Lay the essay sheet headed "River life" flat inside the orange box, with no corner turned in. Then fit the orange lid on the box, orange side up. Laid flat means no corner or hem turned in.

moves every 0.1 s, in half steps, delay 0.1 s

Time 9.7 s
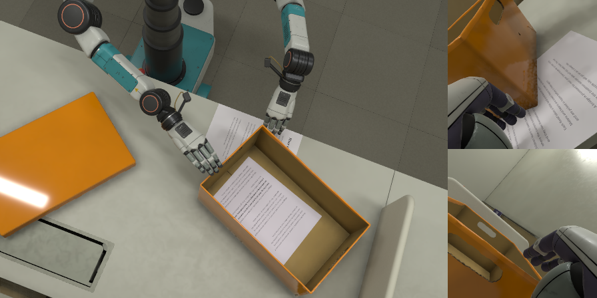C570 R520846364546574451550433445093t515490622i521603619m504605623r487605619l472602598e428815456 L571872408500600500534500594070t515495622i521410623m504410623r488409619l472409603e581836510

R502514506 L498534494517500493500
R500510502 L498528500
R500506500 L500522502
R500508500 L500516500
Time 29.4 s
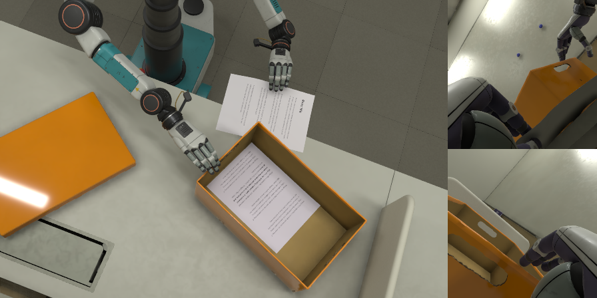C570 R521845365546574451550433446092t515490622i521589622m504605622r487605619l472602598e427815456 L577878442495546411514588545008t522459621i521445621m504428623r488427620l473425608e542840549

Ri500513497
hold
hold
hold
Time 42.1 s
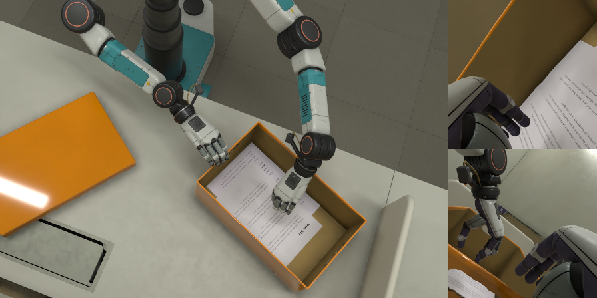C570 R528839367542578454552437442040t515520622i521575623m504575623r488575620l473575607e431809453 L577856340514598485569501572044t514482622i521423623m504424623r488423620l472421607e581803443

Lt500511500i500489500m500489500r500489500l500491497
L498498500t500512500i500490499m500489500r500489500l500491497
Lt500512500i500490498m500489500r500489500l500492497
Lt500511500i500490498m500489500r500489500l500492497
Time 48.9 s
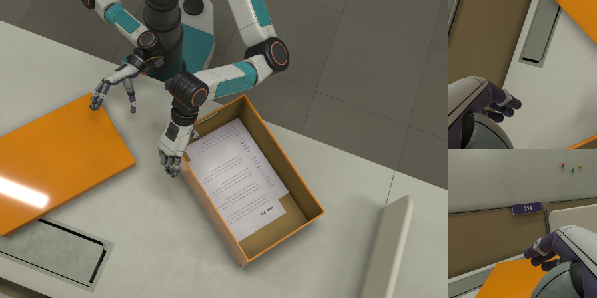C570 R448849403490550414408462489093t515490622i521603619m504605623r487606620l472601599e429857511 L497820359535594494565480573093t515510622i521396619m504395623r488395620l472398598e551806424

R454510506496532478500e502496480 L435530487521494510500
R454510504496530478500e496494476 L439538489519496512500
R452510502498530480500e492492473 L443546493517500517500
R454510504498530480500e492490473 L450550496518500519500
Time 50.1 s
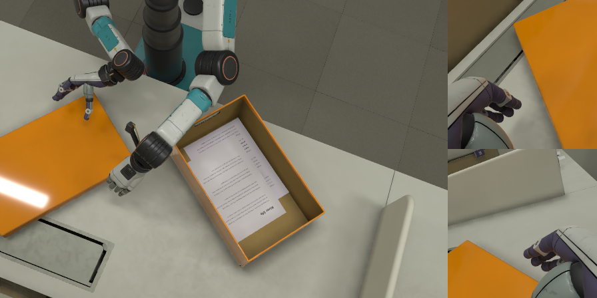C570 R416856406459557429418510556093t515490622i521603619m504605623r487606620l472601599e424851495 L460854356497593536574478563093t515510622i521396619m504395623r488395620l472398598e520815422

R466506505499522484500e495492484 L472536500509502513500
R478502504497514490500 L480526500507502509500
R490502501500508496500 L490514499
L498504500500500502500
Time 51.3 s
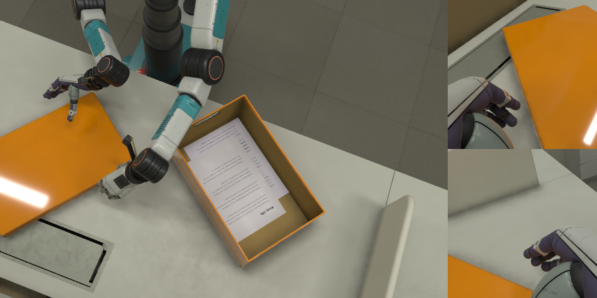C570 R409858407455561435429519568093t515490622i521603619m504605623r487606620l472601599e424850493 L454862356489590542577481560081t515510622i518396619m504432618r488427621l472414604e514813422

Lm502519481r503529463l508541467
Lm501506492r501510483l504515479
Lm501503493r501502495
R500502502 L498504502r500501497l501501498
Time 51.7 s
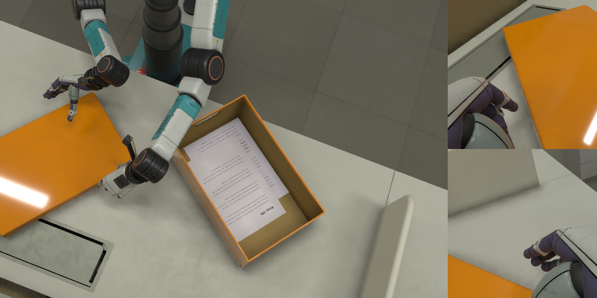C570 R409858407455561435429519568093t515490622i521603619m504605623r487606620l472601599e424850493 L454862356489590542577481560066t515510622i515397618m506461593r491468583l481466575e514813422

R502522502 L498522504l501501498
R504544500e495504508 L500544506l501501498
R506554500e495504508 L500554506r500501498l501500498
R506550498e503504508 L498550506r500500498l501500498
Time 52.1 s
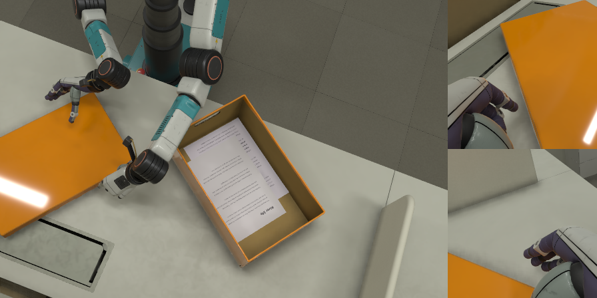C570 R409865407454561435429519568093t515490622i521603619m504605623r487606620l472601599e424851494 L454869357489590543578481560065t515510622i515397618m507463587r491468581l481468573e512815423

R509534493e504500498 L495534512r500500498
R511518487e501494488 L491518517l501500499
R511506485e499490482 L491506517r500500499
R509500487e497490482 L493502515
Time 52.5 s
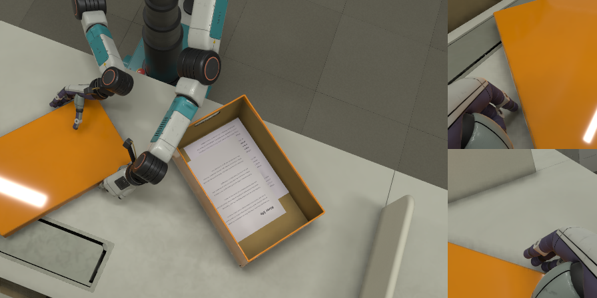C570 R411872405454561435429519568093t515490622i521603619m504605623r487606620l472601598e424850492 L452875359489590542578481560066t514511622i515397618m507463587r491468579l481468571e512818425

R505500490e499494488 L495504510
Rl499499501 Lt503498500
L496504504t502497501i502501501
Rl498497502 Lt502497501i503501501
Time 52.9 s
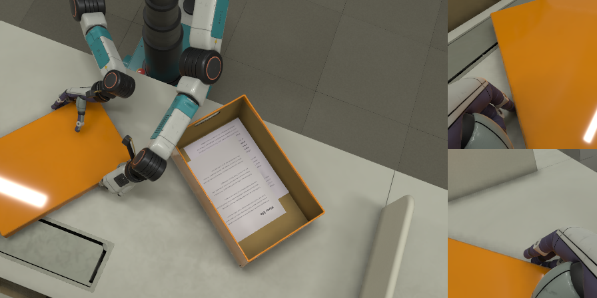C570 R412872404455561435429519568093t515490622i521603619m504605623r487606619l473604597e424849491 L452875361489590542577481561067t515511621i513396618m507463587r491468579l482468571e513819426

Li504501501
R502498498l499496502 Lt501496501i504501501
R502490498 L500496506
R502480498498498500500l499497502 L503484510502498500500i504501501
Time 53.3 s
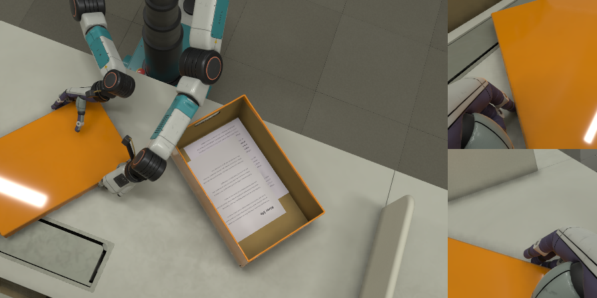C570 R412871404455562435429519567093t515490622i521603619m504605623r487606619l471601598e423849491 L452875361488590542577481561065t516510622i514396618m507463587r491468579l482468571e514820426

R502462500498492500500l499499501 L513464517500492500500t500498500i504502501
R504446502498486500500 L524448528500486502500
R502436502498478500500l501497501 L536438543500478502500t499499500i504503501
R502432500498472500500r500499500 L540432551500474502500i504503502
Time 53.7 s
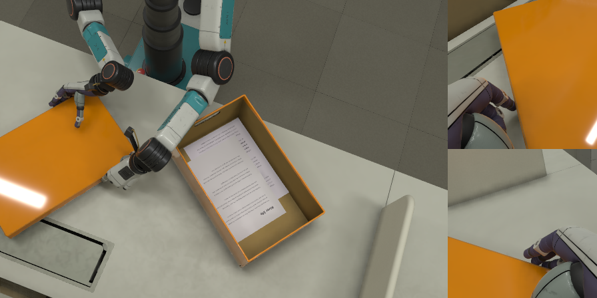C570 R413861404463561430421519559093t515490622i521603619m504606623r487607619l470602598e419850493 L457865366483590540569481570065t516509622i515395618m507463587r491468579l482468571e527827430

R502430500500470500500 L539430555502472502500i504504502
R502430498500468500500l501499500 L537430555502470500500
R502430494498468500500l500501500 L535430555500470500500t498500500i504504502
R501430492498468500500m500498500r501499500 L530430554500472502500i504504502
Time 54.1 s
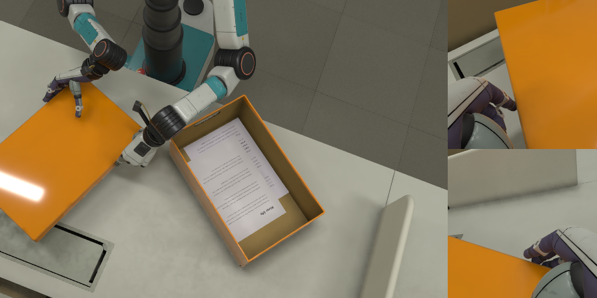C570 R413846403480561423410519539093t515490622i521603619m504607623r487606619l471601598e412849494 L465850377475590535550482585065t516509622i516396618m507463587r491468579l482468571e542832438

R501430490500470500500 L526432554502472502500
R503430488500470500500m501497500l501495502e466480483 L522432552502472502500i504504502
R503430486498468498500e466478481 L520430551500472502500
R505430484498468498500r499500500l502495502e472478478 L518432551500472500500
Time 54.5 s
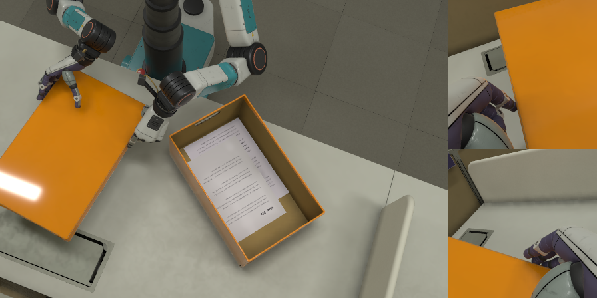C570 R414831401499561421403520516093t515490622i521603619m504606622r488606619l471601599e405845491 L471835387466590528529482594065t515510622i516397619m507463587r491468579l482468571e549832441

R514436481500470500500l501497502e482478473 L522438546500474500500
R526448480500472500500m500497501e492480473 L529446542500474502500e530480498
R548464478500474500500l501496502e508486475 L549464534500476502500e559472505
R568480476498476500500l501494502e522490474 L565482529500480500500e580468520
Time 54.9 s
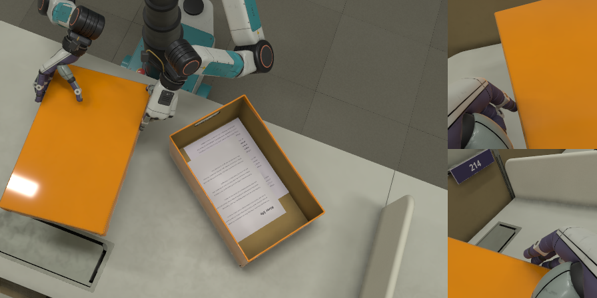C570 R420821396516561423402519495093t515490622i521603619m504605623r487606619l472600599e403841485 L479824395461590520507482598065t514510622i516397619m507463587r491468579l482468571e557829442

R582492473498478500500m500498501l501495502e532494475 L574492524500482500500e589466531
R588496475500478498500l501495502e538494475 L578496520500484502500e582474543
R590498477500478498500e538494475 L578498520500484502500e570482550
R590498475500478500500l501494503e540492475 L578500518500482500500
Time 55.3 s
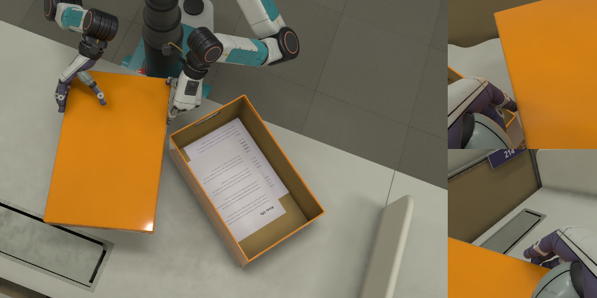C570 R438820391528561426404520479093t515490622i521603619m504605623r487606619l473598600e409839480 L496824400458590514492481598065t515510622i516397619m507463587r491468579l482468571e574823451

R590500469500480500500l501494503e542490474 L575500514500482500500
R594500468498480498500l501493503e538486473 L575500514500482500500
R596498470498478498500e517472462 L575500514498482500500t500500501
R594498470500478498500e509460457 L573500514498482500500
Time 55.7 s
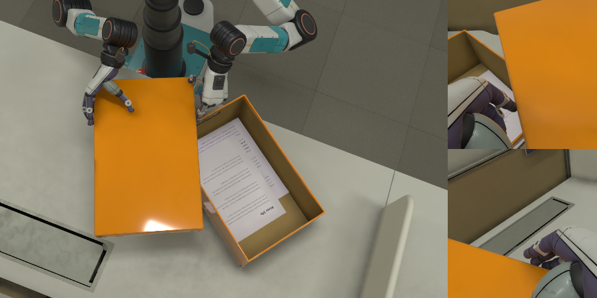C570 R457820384539561431409519464093t515490622i521603619m504604623r487606619l473596601e415835474 L514824402456590507476481595065t514510622i515397619m507463587r491468579l482468571e586821464

R596498470500478498500e506452453 L571500512500482500500
R596498472500480498500m500500499e502442450 L571500510500484500500
R596500470500480498500e506434447 L569500508498484500500
R598498470500478498500e514430449 L569500506498482500500t500500499i504502501
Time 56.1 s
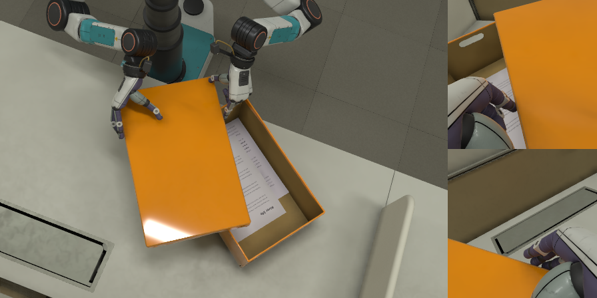C570 R477821377550561438415519451093t515490622i521603619m504604623r487606619l473596601e416823463 L530824403456590500462481591065t515510623i515397619m507463587r491468579l482468571e589824476

R600498470500478498500m500501500e522426450 L569500506500482498500
R600498470500480498500e530422453 L569500504500482498500i505502501
R600498470500480498500e541422459 L568500502498482500500
R600500470500478500500e551422464 L566500503498482500500t500499500
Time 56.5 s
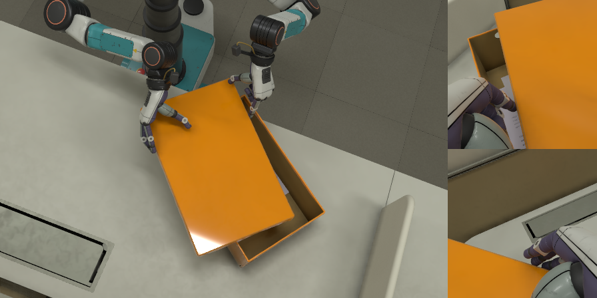C570 R498821370559561447424519438093t515490622i521603619m504605623r487606619l473595601e422806453 L546825404456590493448481583066t515510622i515396618m507463587r491468579l482468571e589827485

R590506473500482500500e554432474 L558506501500484498500i505503501
R576510478500486498500e553448482 L546514498500488498500
R551514488502490498500e537470491 L528516498498494500500i504504502
R528514498e520488498 L512516499498498500500
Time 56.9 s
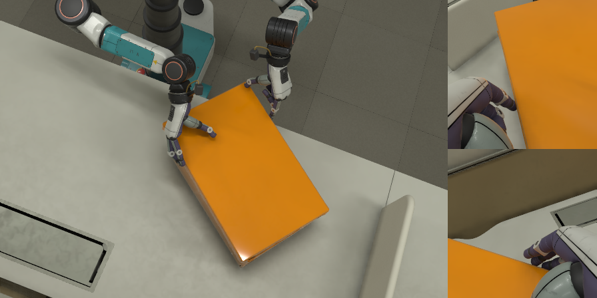C570 R513824364564562454431519430093t515490622i521603619m504605623r487606619l473595601e431795449 L557828404457590489440480577065t515510622i516395618m507463587r491468579l482468571e588829490

R514506503500498498500e510494499 L502510500i504505502
hold
R508498503 L496498500
Li504505502
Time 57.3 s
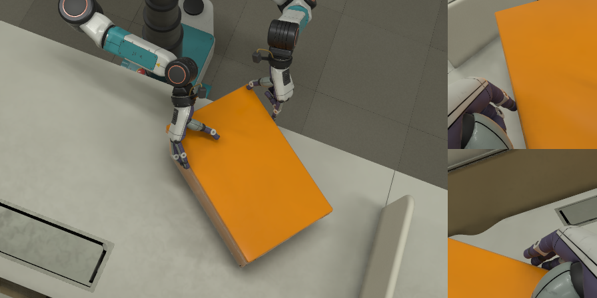C570 R514825364565561454432519429093t515490622i521603619m504605623r487606619l473595601e432794448 L558829404458590489439481577065t515510622i516396618m507463587r491468579l482468571e587830491

hold
R514496501500496502500 L498502498498500504500
R520496494500496506500 L500506496498498506500
R516504497500498504500l500496502 L500512496496500504500
R510512503 L498514498i504506502
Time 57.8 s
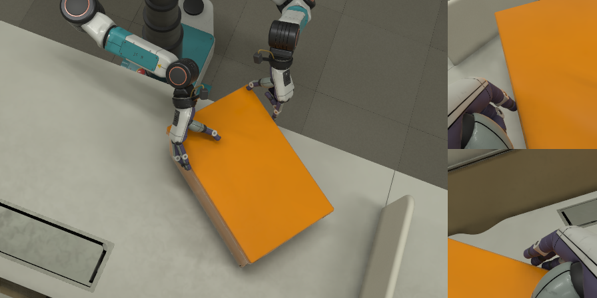C570 R516825362564563456433517428093t515490622i521603619m504605623r487606619l473595601e435793448 L559830403455589488438479575065t515510622i516396618m507463587r491468579l482468571e586831493

R502510506 L490510501i504507502
R499508508l501496501 L486506501i504508502
R503514508500498498500l501498500 L488510501i504509503
R504522506500500496500l501498501 L492518501498504498500i503509503
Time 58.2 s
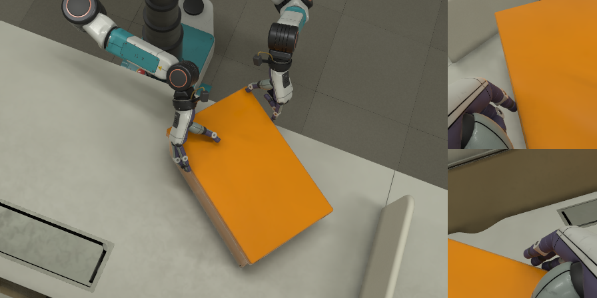C570 R515828363564563456433517428093t515490622i521603619m504605623r487606619l473596601e433795449 L558833403455589487438479575065t515510622i516398618m507463587r491468579l482468571e585833494

R506526505500500494500 L496522500498504496500i503510503
R508526505l501496502 L496520500498502496500
R508524505500500496500l500497501 L494520500498502496500i503509502
R508520505e504508502 L494518500i504509502
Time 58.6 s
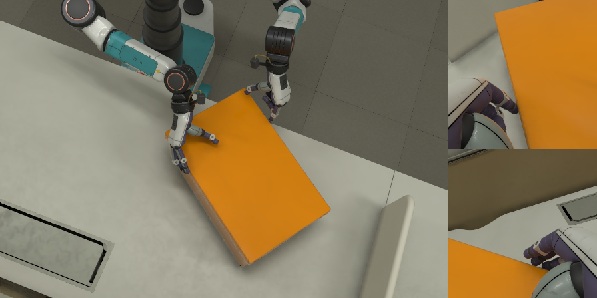C570 R514833363565562456434518428093t515490622i521603619m504605623r487606619l473598600e433799450 L558838403458590487437482576063t515510622i516401620m507463587r491468579l482468571e584834497

R508512505 L496510500
R508504505500500498500l500496502 Li503508502
Rl500495502
hold
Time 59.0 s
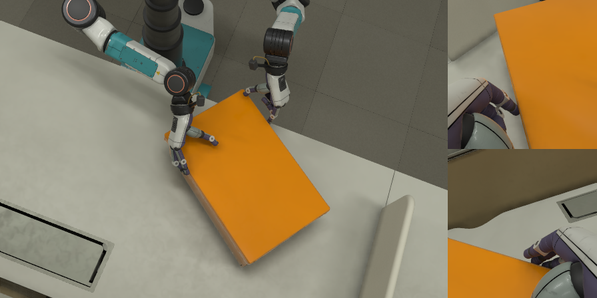C570 R514835363565561455434518427093t515490622i521603619m504605623r487606619l474598600e433799450 L558840403458590487437482576063t517511622i516403620m507463587r491468579l482468571e584835497

R508502503l499494503 Lt497499501
R502500500 L500500504
R496498496l499494503 L505496508t497498501
R487496491l499495502 L509486511
R483488489l499498501 L507472511500502498500t497498500
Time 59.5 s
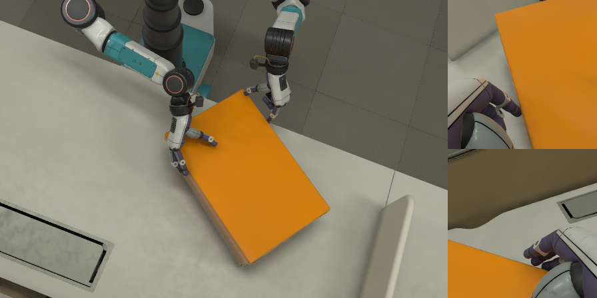C570 R513835362566561456434519427093t515490622i521603619m504605623r487606619l473593602e432799450 L559839404458590487438482576059t515510622i518408622m507463587r491468579l482468571e584834498

R483458491l499504498 L492454505498500494500t500500499i498493499
R484432495l500507497e479464492 L477444494493498489500i497488497
R465438509500504500500l500507497e457470495 L472458482488496479500i497488497
R442460523500506500500e434486501 L470476472486494473500t501501500
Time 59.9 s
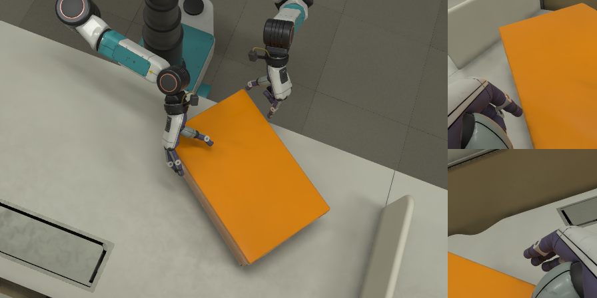C570 R509825361566560455434519428093t515490622i521603619m504605623r487606619l472597601e426794448 L556829404464592483436489576062t514509622i516401620m507463587r491468579l482468571e587830492

R424480530500508498500l499504498e418500509 L469484470483494469500
R415492537500508500500e413504515 L471484468483494467500
R411498539500508500500e411508521 L471486468483494467500
R409498540500508500500e414508527 L469486468483494469500
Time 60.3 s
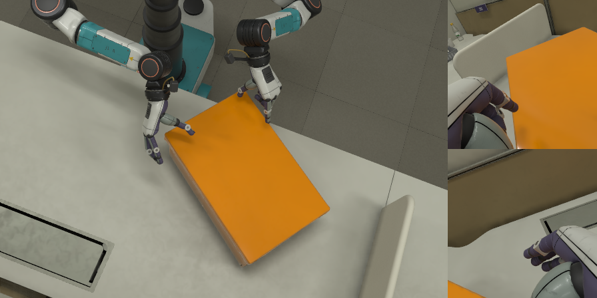C570 R492821368563560451429519432093t515490622i521603619m504605623r487606619l472601599e407794452 L551826397488595470433515573065t515510622i515397619m507463587r491468579l482468571e591822480

R409498540500508500500e416506531 L467488471483496469500
R409498540500510500500e421502535 L466490475483496469500
R409498540500510500500e423502538 L449494490490500473500
R415498537500508500500e429502542 L430498504496504476500e445536436
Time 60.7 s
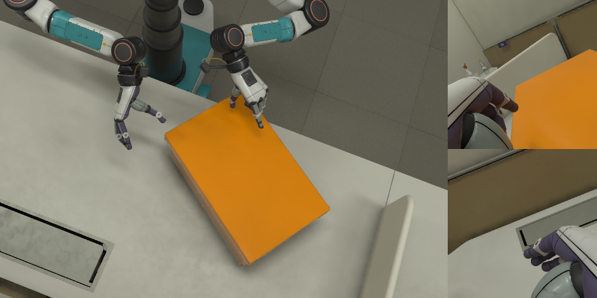C570 R471820376559560446424519437093t515490622i521603619m504605623r487606619l472602598e389795459 L544823390512590459437539567065t515510622i515397619m507463587r491468579l482468571e590815464

R434500529502506500500e447502534 L433502512499506482500e408600475
R456498522502504500500e466500523 L451504514501506490500e400616508
R469496519500502500500e473498518 L465504517501504492500e415588515
R469498515500504500500 L465504513501504492500e427562510
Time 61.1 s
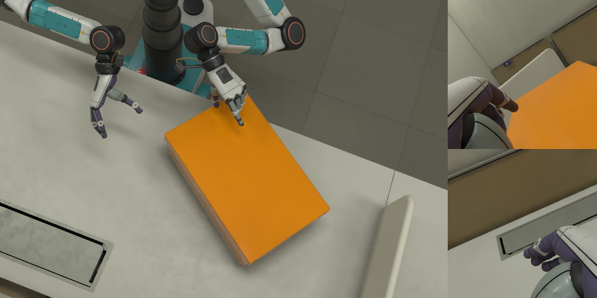C570 R458820382557560444422519441093t515490622i521603619m504605623r487606619l472602598e380795465 L532823393521588458444547569065t515510622i515397619m507463587r491468579l482468571e570836462

R461500513500504500500 L459504509501504492500e430550506
R446498522500506500500 L453504512501504492500e428544504
R426496532500508500500 L449502516501504490500e426540504
R423496534500508500500 L463516511501504492500e446534522
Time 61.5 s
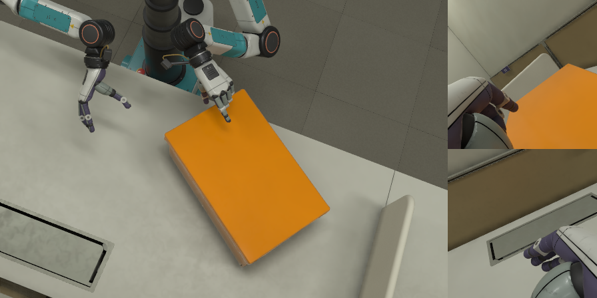C570 R447820386555560442419519444093t515490622i521603619m504605623r487606619l472602598e371794473 L522824395526587458450549571065t515510622i515397619m507463587r491468579l482468571e554846463

R434498529500506500500 L488534501e471530542
R461498519 L509544491e486526553
L515544485e488522551
L518530472e481518538
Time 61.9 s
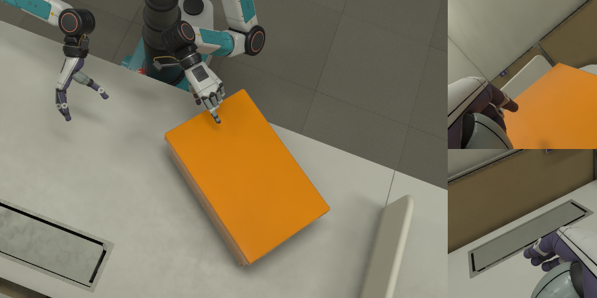C570 R435819391553560440418519447093t515490622i521603619m504605623r487606619l472602598e364794480 L520832395528587458452550572065t515510622i515397619m507463587r491468579l482468571e549852473

L525512458e477512514
L528502450
L530498449
L532498449t501498501
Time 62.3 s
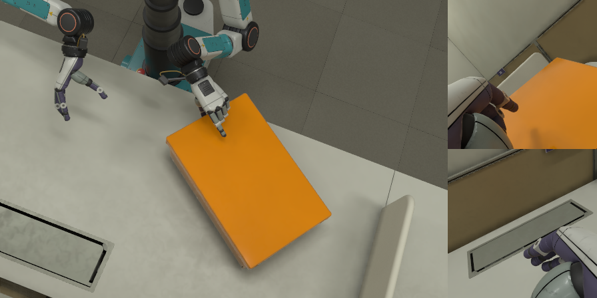C570 R435820392553560440417519447093t515490622i521603619m504605623r487606619l472602598e364794480 L525834385527587458452550572066t515512622i515397619m507463587r491468579l482468571e547852473

R500500498 L532500445
R500500498 L532500445
R502498500 L532500449t500496501
L530500449
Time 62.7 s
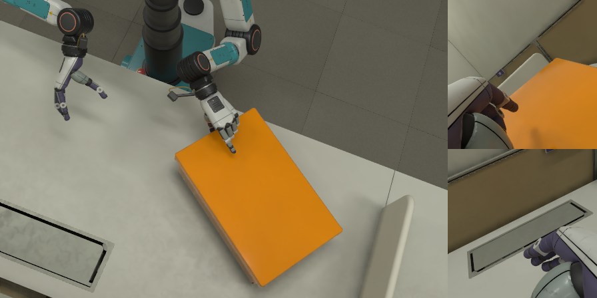C570 R435819391553560440418519447093t515490622i521603619m504605623r487606619l472602598e365794480 L532835373527587458452550572067t515512622i515397619m507463587r491468579l482468571e548850467

L530500449t500496501e514484475
L528500452t500496501e514484475
R498500502 L524500456t500496500e506486477
L516498471t500496500
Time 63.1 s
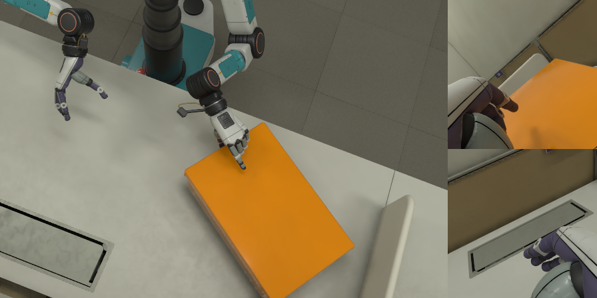C570 R435819391553560440418519447093t515490622i521603619m504605623r487606619l472602598e364794480 L538835362527587458452550572066t515511622i515397619m507463587r491468579l482468571e550846461

Lt500496500
hold
L500500500
hold
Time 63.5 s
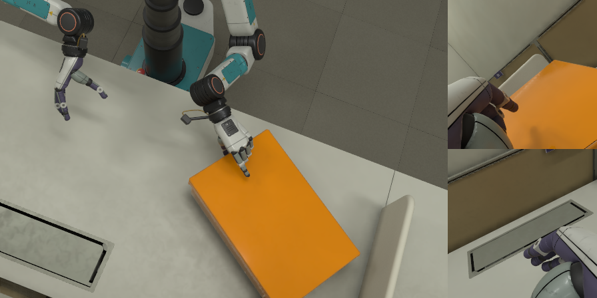C570 R435819391553560440418519447093t515490622i521603619m504605623r487606619l472602598e364794480 L540835359527586458452550572063t515508622i515397619m507463587r491468579l482468571e551846461

Lt500500501
hold
L500498502t500501500
L493496509t500502500
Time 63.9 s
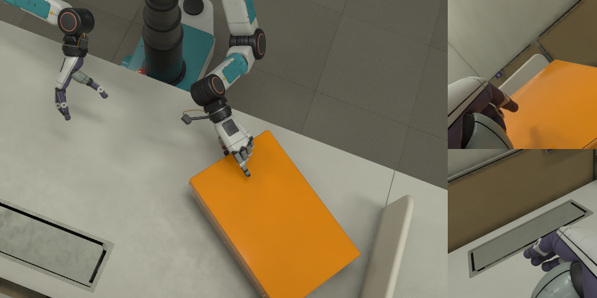C570 R436819392553560440418519447093t515490622i521603619m504605623r487606619l472602598e365794480 L540835360528586458452550572063t515508623i515397619m507463587r491468579l482468571e551846461

R500498500 L484492519
L479490532
L479486538
L486472547
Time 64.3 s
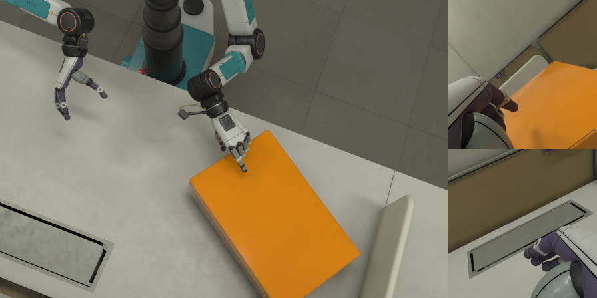C570 R435819391553560440418519447093t515490622i521603619m504605623r487606619l472602598e365794480 L537833364527586458452550572065t515510622i515397619m507463587r491468579l482468571e549848463

L495454559
L501442566e512496501
L503438566e514492495
R500500500 L503442560
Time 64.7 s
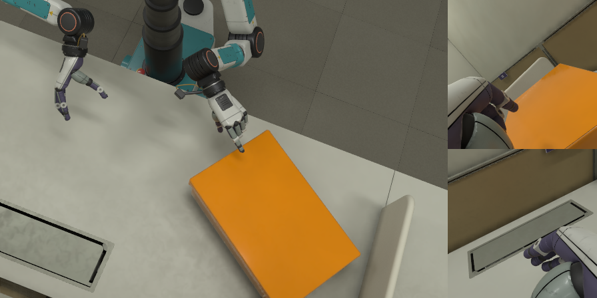C570 R435819391553560440418519447093t515490622i521603619m504605623r487606619l472602598e365794480 L535823377527586457452551572065t515510622i515397619m507463587r491468579l482468571e551847464

L502448552e491496487
L501466534e485502491
L501486514e490502495
hold
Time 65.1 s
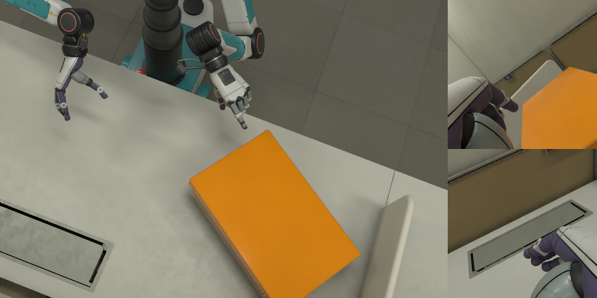C570 R435819391553560440418519447093t515490622i521603619m504605623r487606619l472602598e365794480 L535814387527586458452550572065t515510622i515397619m507463587r491468579l482468571e549847462

hold
hold
R500500500 L498500498
R502500498 L500500500
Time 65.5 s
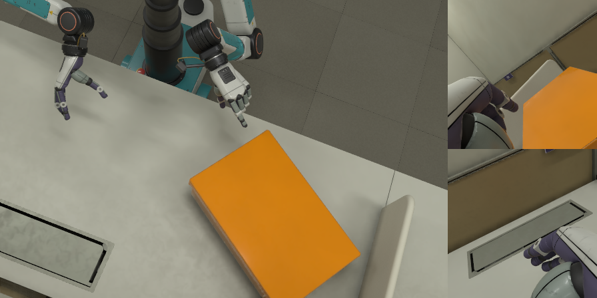C570 R435819392553560440417519447093t515490622i521603619m504605623r487606619l472602598e364794480 L535814387527586458452550572065t515510622i515397619m507463587r491468579l482468571e549847462

hold
hold
hold
L500500500
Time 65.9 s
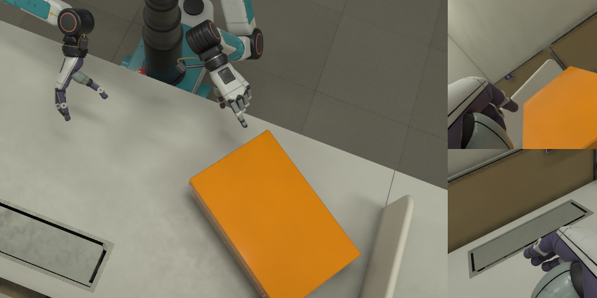C570 R435820391553560440418519447093t515490622i521603619m504605623r487606619l472602598e365794480 L536814387527586458452550572065t515510622i515397619m507463587r491468579l482468571e549847462

R498498502
hold
hold
hold
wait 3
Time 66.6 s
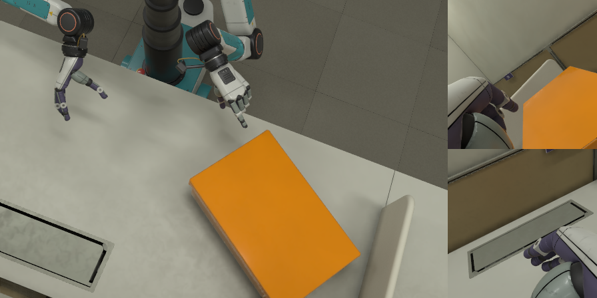C570 R435819391553560440418519447093t515490622i521603619m504605623r487606619l472602598e365794480 L536814387527586458452550572065t515510622i515397619m507463587r491468579l482468571e549847462

L500498500
hold
hold
R500500502
R498500500 L498500498
done
